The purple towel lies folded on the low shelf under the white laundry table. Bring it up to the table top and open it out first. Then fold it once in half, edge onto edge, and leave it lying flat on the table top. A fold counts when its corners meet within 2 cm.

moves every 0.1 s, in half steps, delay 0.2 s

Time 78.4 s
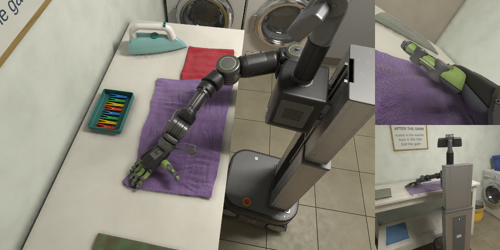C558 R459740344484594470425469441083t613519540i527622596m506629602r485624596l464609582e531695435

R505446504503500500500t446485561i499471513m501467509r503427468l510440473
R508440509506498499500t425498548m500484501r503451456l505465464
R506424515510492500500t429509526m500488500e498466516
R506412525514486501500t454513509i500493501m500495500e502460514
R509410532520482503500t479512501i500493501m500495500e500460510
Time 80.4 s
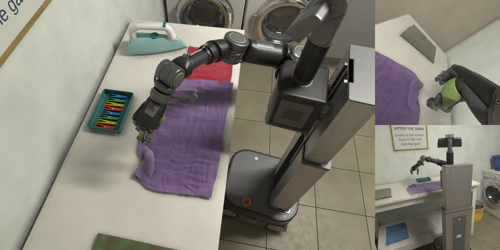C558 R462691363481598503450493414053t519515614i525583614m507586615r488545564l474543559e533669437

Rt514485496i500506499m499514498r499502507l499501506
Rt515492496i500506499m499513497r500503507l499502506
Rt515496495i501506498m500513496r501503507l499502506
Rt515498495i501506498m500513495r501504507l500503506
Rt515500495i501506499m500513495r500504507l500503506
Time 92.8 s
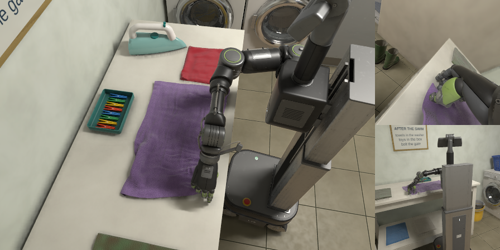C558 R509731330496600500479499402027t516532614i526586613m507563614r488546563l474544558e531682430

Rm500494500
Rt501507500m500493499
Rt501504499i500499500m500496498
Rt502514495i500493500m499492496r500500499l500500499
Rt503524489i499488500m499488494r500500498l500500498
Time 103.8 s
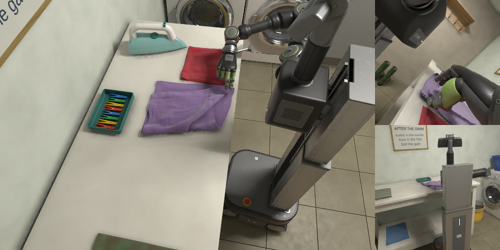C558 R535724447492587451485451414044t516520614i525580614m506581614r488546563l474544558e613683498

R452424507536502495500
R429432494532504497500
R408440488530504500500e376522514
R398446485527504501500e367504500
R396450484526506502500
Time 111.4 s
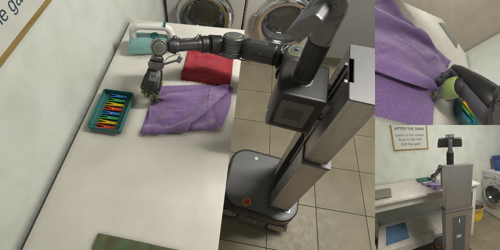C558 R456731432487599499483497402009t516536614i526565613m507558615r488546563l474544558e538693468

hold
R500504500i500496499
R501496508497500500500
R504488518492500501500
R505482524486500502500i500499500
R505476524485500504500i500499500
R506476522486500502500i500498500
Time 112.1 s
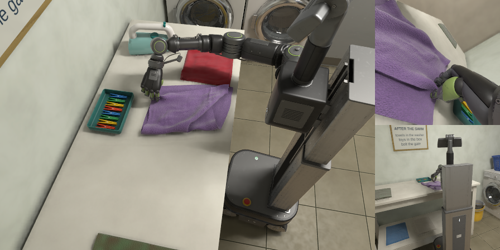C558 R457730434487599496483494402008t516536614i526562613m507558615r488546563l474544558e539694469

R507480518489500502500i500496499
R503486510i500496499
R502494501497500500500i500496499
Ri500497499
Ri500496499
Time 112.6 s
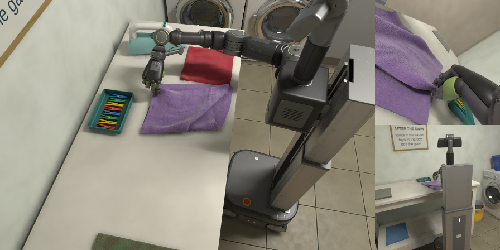C558 R457725439485598485483483403004t515538614i526559612m507558615r488546563l474544558e540694472

Ri500496499
hold
Rt501506499m500497499
Rt502517495i498494498m499491497r500500499l500500499
Rt504528489i497490496m499486494r500500498l500500498
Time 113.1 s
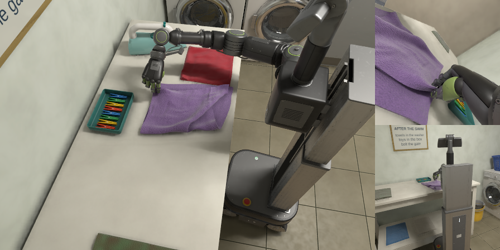C558 R457725439485598485483483403003t515537614i527556611m507558615r488546563l474544558e540694472

Rt505533485i496487495m498484492
Rr500500498l501500498
Ri496488495m499484492r500500498l501500498
Rt506532485r500500498
Rr500500498l500500498
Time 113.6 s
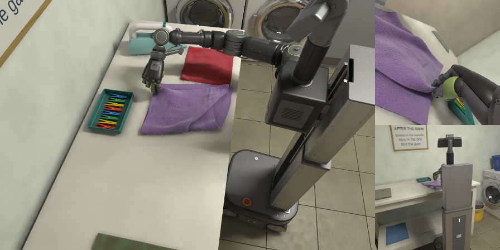C558 R457725439485598485483483403000t515540614i527554610m508557615r488546561l475544556e540694472

Ri497487494r500500498l500500498
Rr500500498
R502498501502500501500m497484491r500500498l500500498
R502498504507500500500r500500498
R502498507513500500500r500500498
R503496510514500501500r500501498l500501499
R504496511514500501500
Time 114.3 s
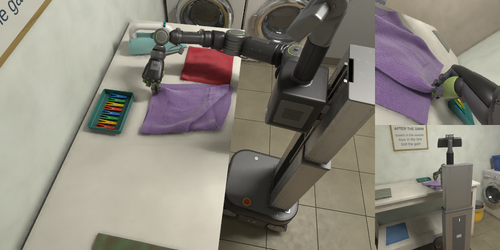C558 R458725440485598488483486403000t514540614i526554611m506557615r488546557l475544552e541693473

R504496511514500501500
R503498510516500499500r500501499
R503496510516500499500
R503498510516500499500e500498497
R504496511514500501500
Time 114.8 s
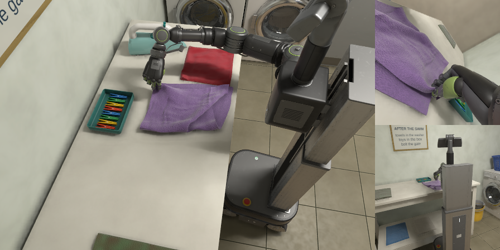C558 R458725443485599501483499402000t514540614i526554610m506556615r488548555l475545551e541690473

R504500508514500501500
R502506504516500499500
R500514500516500499500
R499518494513500500500
R499518494511500498500
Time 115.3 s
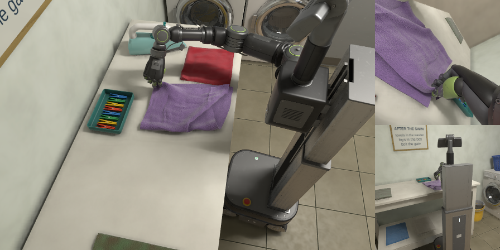C558 R458726446485598514483512402000t514540614i526554610m506556615r488548555l475545551e541689473

hold
hold
hold
hold
R503500502497500500500
R505500504494500501500
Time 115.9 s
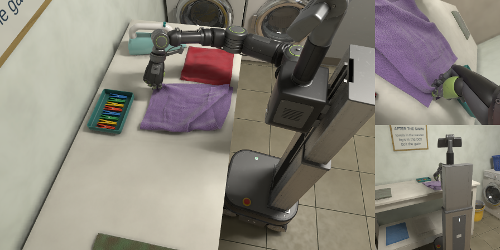C558 R458729446486597520483518403000t514540614i526554610m506556615r488548555l475545551e540689472

R505498506
R505498506496500502500
hold
hold
hold
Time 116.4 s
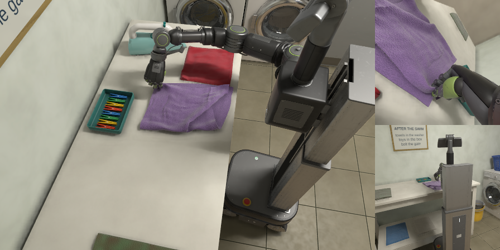C558 R459729447485597517483514403000t514540614i526554610m506556615r488548555l475545551e541690474

R503496500i496489495m499484492l499501500
R502494501t504520493i498497499m500493496r500500501l500500501
R503494502t503499498i499513503m501512500r500499503l500499503
R502494501t502483500i497521504m501522501r500498507l500499506
R502494501t502480500i499524503m500519500r500499504l500499504
Rt500479500i499519501m500516499
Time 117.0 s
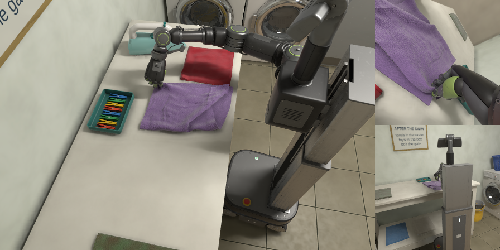C558 R459728448485597517483514403004t516541613i527560612m507562615r488547557l474545553e542690475

R503496500t500490500i500510500m500507499r500500503l500500502
Ri500504500m500503499l500500502
R501498498
hold
Rt500501500
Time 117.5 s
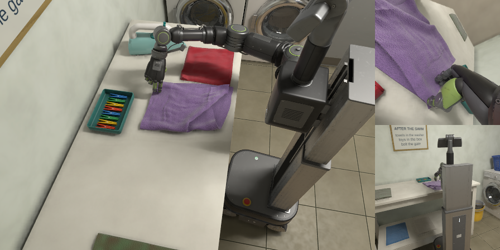C558 R459728448485597517483514403045t516519613i526581614m507580614r488546563l474544557e542690475

R502488497
R504470498
R507448498501502498500
R512428494504508498500
R517416488510514497500e500466500
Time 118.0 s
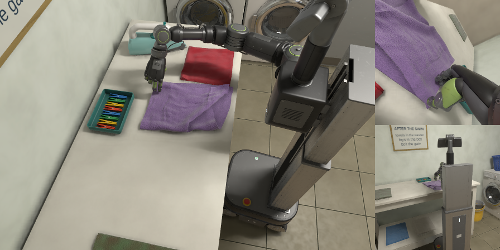C558 R459725448485597517483514403044t516520613i526581614m507580614r488546563l474544558e542688475

R519418484515520496500
R520422480516526495500
R520424480518528493500
R520424480519528494500
R521422479519528494500
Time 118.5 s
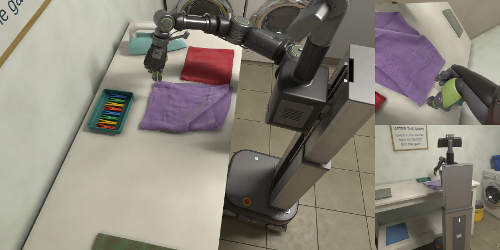C558 R463706446491596527470523408044t516520613i526581614m507580614r488546563l474544558e542679475

R521426479518528496500e497454470
R520428480516526495500e493458462
R518438483514522495500e493462462
R512450487512518497500e495468466
R509470492508512499500
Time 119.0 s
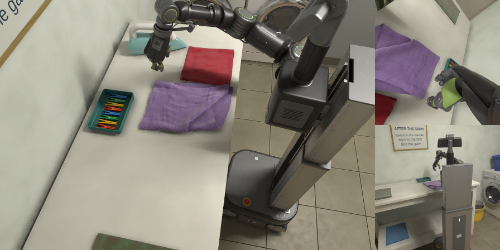C558 R469687442504590543450539423044t516520613i526581614m507580614r488546563l474544558e542666468

R504486495
hold
hold
hold
R514508488499504502500
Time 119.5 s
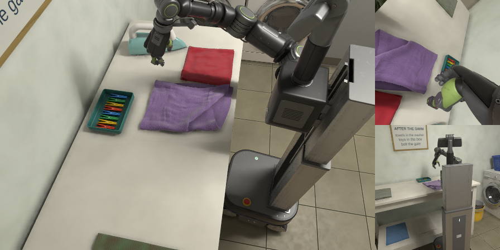C558 R470679441510588547443544430044t516520613i526581614m507580614r488546563l474544558e541662463

R529518479496510505500
R544532468492518507500
R556542459491524508500
R566548452490526510500e529530557
R571552449489528512500e530530553
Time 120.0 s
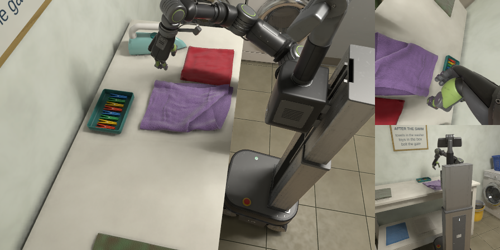C558 R477685436511590543436539434044t516520613i526581614m507580614r488546563l474544558e545665473

R571550449487530510500e527524541
R570552448487530510500e526520535
R571554446487530510500e521516526
R571552446489530512500e516512519
R573552447489530512500e508510509
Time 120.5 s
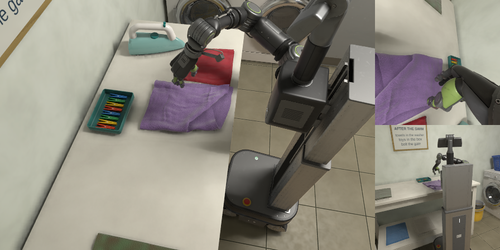C558 R494698423511594531417526450044t516520613i526581614m507580614r488546563l474544558e553671484

R573552447487528510500e503506502
R567550451488528509500e495504496
R559546455490526510500e487502490
R547536465492520507500e485500486
R532524474495514504500e486500489
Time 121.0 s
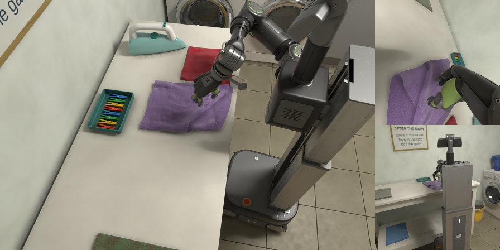C558 R512712410507598519405513471044t516520613i526581614m507580614r488546563l474544558e553673484

R515512486
hold
R501500498
R501498498499500502500
hold
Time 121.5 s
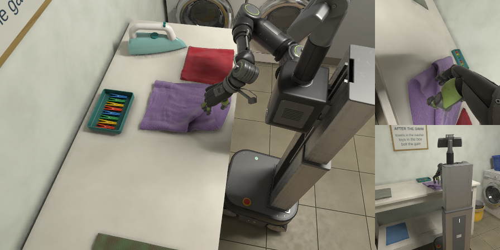C558 R518717405506599516403509479044t516520613i526581614m507580614r488546563l474544558e551673483

R500498497500500500500
R497508498500500500500
R494524498499502504500
R494536498500504507500
R494542498498504509500
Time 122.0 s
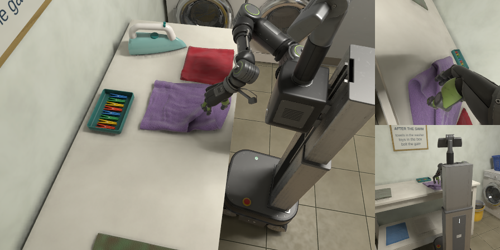C558 R518718405505599515403508479044t516520613i526581614m507580614r488546563l474544558e551673483

R495542496498504506500
R497536498499504504500e493520500
R498532499
R498528499
R500520497
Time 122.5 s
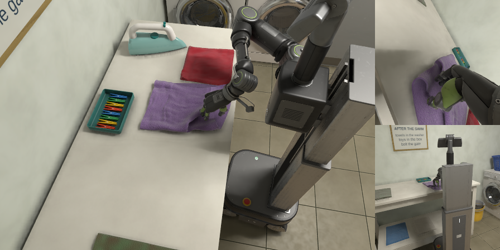C558 R516728405500599514402503483044t516520613i526581614m507580614r488546563l474544558e549677482

hold
hold
hold
R498502499t500503500i500497500m500498500
R497502498t500505500i500495500m500495500
R494502498t500505500
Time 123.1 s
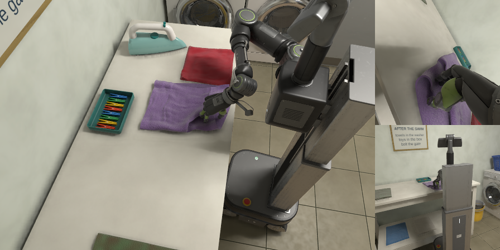C558 R516731405499599514401502483044t516520613i525580614m507580614r488546563l474544558e549678482

Rt500505500i500498500m500496500
R497502498t500504500i500498500m500496500
R497502498t500504500m500496500
R496504499t500505500i500498500m500496500
R496502499t500505500m500496500
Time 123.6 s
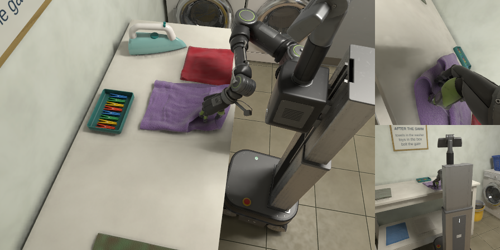C558 R515731405499599514402502483033t517527614i525576614m507575614r488546563l474544558e548678482

R496502499t500505500i501499500m500496500
R496502499t500505500i500499500m500495500
R494502498t500505500i500499500m500495500
R494502498t500506500i500499500m500495500
R494504498t500506500i500499500m500495500
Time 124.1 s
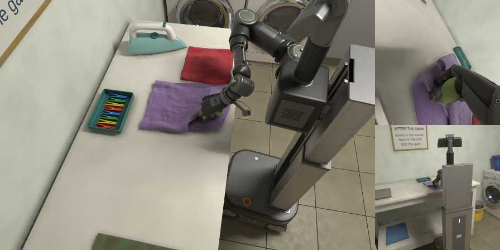C558 R514731404499599514402502483022t516532614i525572614m507570614r488546563l474544558e548678482

Rt500507500i501499500m500494500
R498502499t500507499i501498500m500494500
Rt501507499i500498500m500494500
Rt501510498i500497500m500493499
Ri500496500m500492499
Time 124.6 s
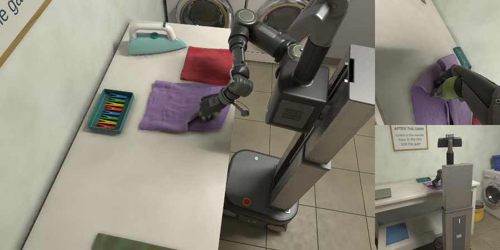C558 R512731404499599514402502483010t515539614i526568614m507563615r488546563l474544558e548678481

Rt501508498i500496500m500492499
Rt501503499i500495499m499497498
Rt501502499i500495499
R501504498i500497499m499498498
hold
